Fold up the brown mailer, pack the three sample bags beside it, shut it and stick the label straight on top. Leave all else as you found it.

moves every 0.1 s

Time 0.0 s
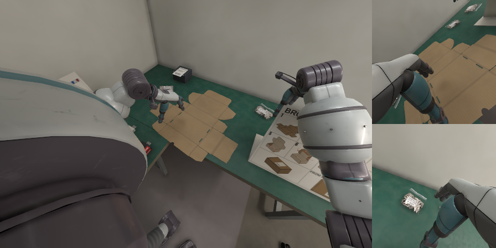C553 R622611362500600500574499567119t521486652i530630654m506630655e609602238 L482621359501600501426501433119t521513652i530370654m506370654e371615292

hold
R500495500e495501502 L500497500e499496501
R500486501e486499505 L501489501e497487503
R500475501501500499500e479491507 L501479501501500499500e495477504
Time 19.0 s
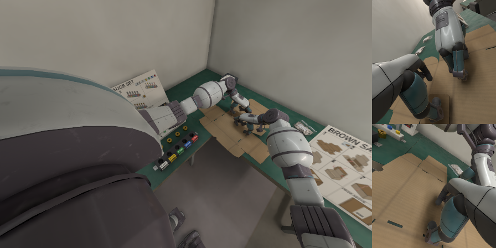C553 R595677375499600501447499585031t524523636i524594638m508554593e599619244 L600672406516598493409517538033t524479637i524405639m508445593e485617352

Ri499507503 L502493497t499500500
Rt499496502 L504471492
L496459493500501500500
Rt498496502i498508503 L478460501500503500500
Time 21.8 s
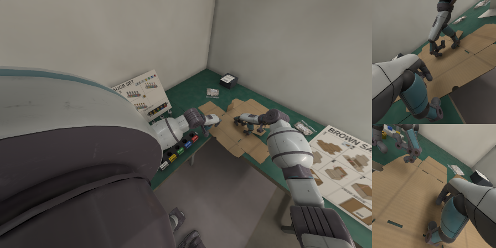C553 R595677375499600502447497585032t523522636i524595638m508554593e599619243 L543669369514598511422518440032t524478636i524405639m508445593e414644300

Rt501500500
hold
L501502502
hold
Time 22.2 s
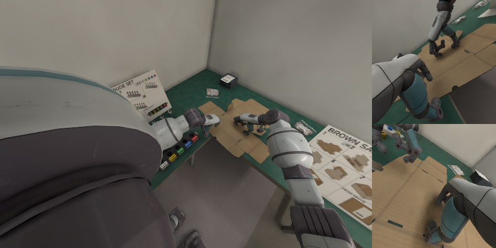C553 R595677375499600502447497585032t524522636i524595638m508554593e599619243 L543669369514598511422518440032t524478636i524405639m508445593e414644300

L501502502
hold
hold
L501508500
Rt499500500i498507503 L501514499
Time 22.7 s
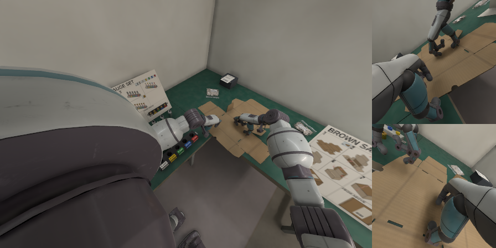C553 R595677375499600502447497585032t524522636i524595638m508554593e599619243 L543671369514598511422518440032t524478636i524405639m508445593e414644300

L502517498
L502516499
L501511500
Rt500499501
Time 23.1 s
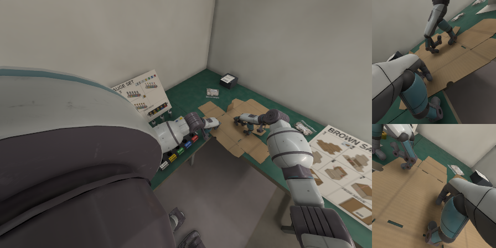C553 R596677375499600502447497585032t523522636i524595638m508554593e599619243 L544676368514598511422517440031t523477636i524405639m508445593e414645298

Rt501499501
Lt501501501
hold
Rt501499501i499507504 Lt501502502
L502503502
L505503505
Rt501499501 L509504507
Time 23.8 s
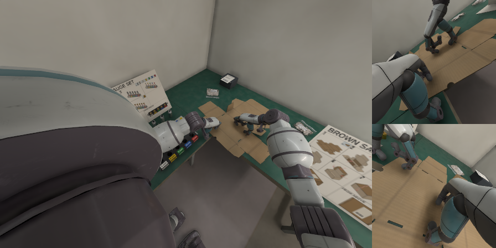C553 R596677376499600502447497585032t523522636i524595639m508554593e599619244 L545675369513599511422517440033t524479637i524405639m508445593e415645299

L512505509
L512505509
L508505507t500500501
L504504504
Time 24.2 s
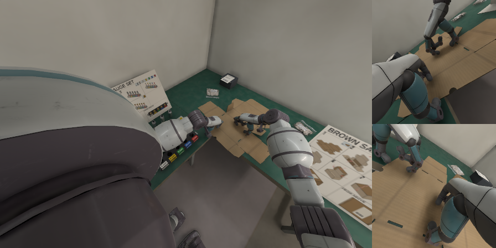C553 R596677376499600502447498585032t523522636i524595639m508554593e599619244 L548675371513599510422517440033t524479637i524405639m508445593e419645301

Rt501498501i498507503 L502497503
L503488504t500499501
L504480505t500499500
Ri498507502 L506476506
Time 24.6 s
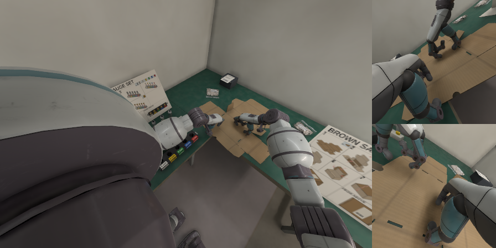C553 R595677375499600502447498585032t524522636i524594639m508554593e599619243 L549669372514598511422518440033t524479638i524405639m508445593e419645303

R501511499498500499500 L509477508t500498498
L512479509t500499499
L515481511
Rt501498501 L517484513
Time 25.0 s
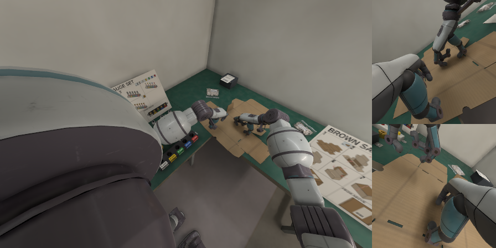C553 R596677375499600502446498584032t524522636i524595638m508554593e599619244 L553661375514598511422518440032t524478637i524405639m508445593e424644309

L520487515
L521491517
L522496518
L523501518
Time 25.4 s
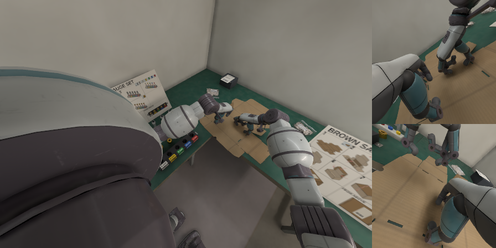C553 R596677375499600502446498584032t524522636i524595638m508554593e599619244 L562656382514598511422517440032t524478637i524405639m508445593e434644316

Rt501497501 L525508519502500498500
Ri499506502 L525514519504500495500
L517517513505500493500
L509517507505500492500
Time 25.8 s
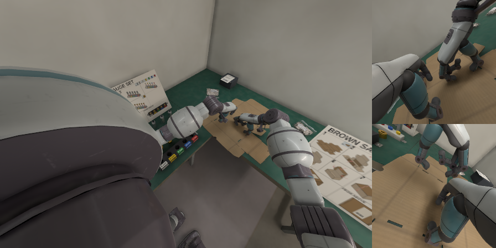C553 R595677375499600502446498584032t524522636i524595638m508554593e599619244 L570661388519597515423524441032t524478637i524405639m508445593e441645317

L505518504505500492500
L505519504505500493500
L505518504504500495500
L505515504504500496500
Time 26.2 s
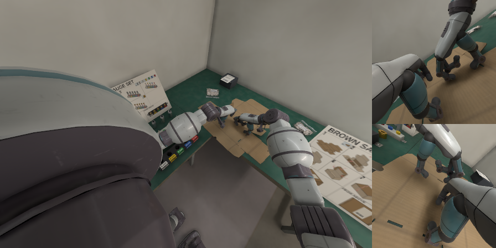C553 R596677375499600502446498584032t524522636i524595638m508554593e599619244 L573667390528594521425535443032t524478637i524405639m508445593e440648311

L503510503
Rt501497502
hold
hold
Ri498506503 L482497488497500503500
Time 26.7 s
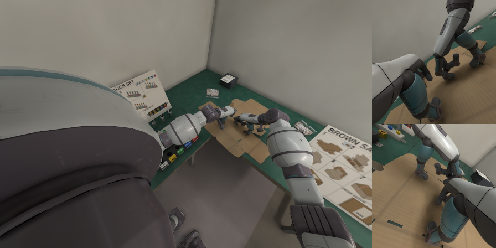C553 R596677375499600501446499584032t524522636i524595638m508554593e599619244 L574669391530593523426538444032t524478637i524405639m508445593e440648309

L464493475494500507500
L455495468493500509500
L455499468494500508500
L455506468494500507500
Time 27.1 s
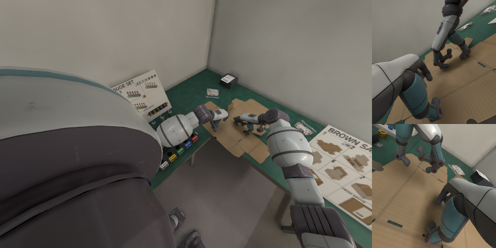C553 R596677375499600501446499584032t524522637i524595638m508554593e599619244 L557667378520597516423526441032t524478637i524405639m508445593e425646306

L458511470495500507500
Ri499505502 L472519480496500505500
L489525492
L501520501
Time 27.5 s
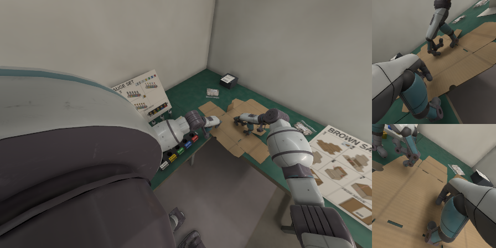C553 R596677375499600501446498584032t524522637i524595638m508554593e600619244 L545674369515598511422518440032t524478637i524405639m508445593e414644299

L507509505
Rt501497501 L509503507
L509504507
Lt500501500
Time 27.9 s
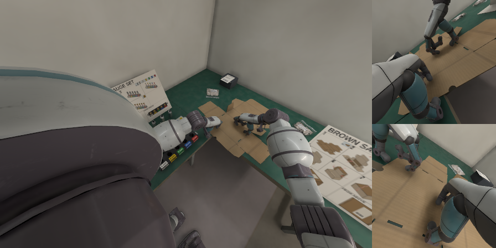C553 R596677376499600501446499584032t524522637i524595638m508554593e599619244 L547675371514598511422517440032t524478636i524405639m508445593e417645301

L503503503
hold
L501503502
L501503502t500500501
L502503505
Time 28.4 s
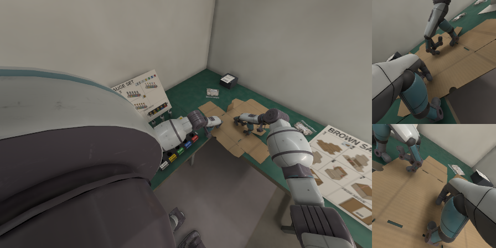C553 R596677375499600501446498584032t524522637i524595638m508554593e599619244 L548675371514598510422517440033t524479636i524405639m508445593e418645301

L504503507
L504504507
Rt500496500
Lt498497500
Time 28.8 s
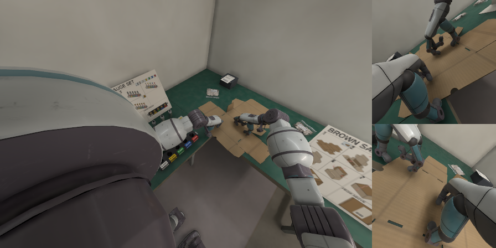C553 R596677376499600502447498585033t524522636i524595638m508554593e600619244 L548675372513599510422517440035t525481637i524405639m508445593e419645303

hold
Rt500498500i499504502 L503504505t498496499
Rt500499500 L503497505t497496499
Rt499500500 L504489506t497495499
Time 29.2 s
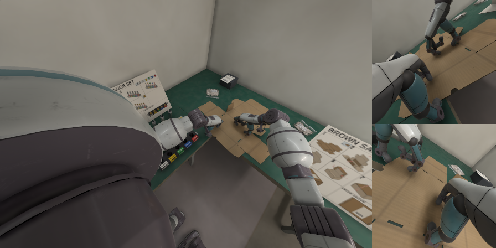C553 R596677376499600502447498585035t524520636i524595638m508554593e599619244 L548675372513599510422516440035t525481638i524405639m508445593e419645303

Rt499501500 L506481507t497495498
L507477507t499495498
Rt499501500 L510476507
Rt500502500i499502503 L512477509t501495497
